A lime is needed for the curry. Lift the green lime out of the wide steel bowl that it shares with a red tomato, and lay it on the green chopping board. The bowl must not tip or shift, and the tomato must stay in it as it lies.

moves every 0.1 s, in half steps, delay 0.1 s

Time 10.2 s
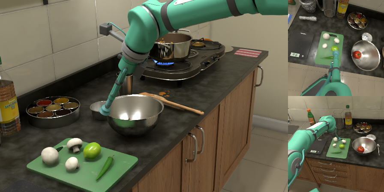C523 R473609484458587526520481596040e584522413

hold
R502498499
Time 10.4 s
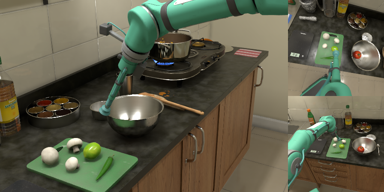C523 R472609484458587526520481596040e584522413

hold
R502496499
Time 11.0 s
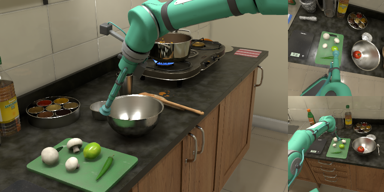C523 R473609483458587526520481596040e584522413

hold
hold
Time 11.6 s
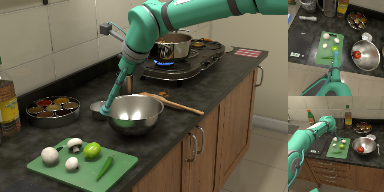C523 R473609483458587526520481596040e584522413

hold
hold
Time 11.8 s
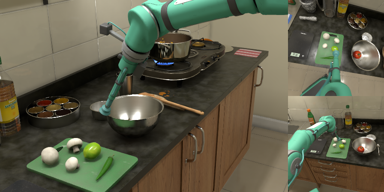C523 R473609483458587526520481596040e584522413

hold
hold
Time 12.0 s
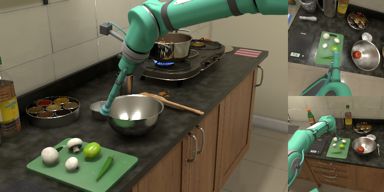C523 R473609483458587526520481596040e584522413

hold
hold
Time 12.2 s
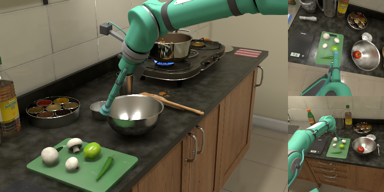C523 R473609483458587526520481596040e584522413

done
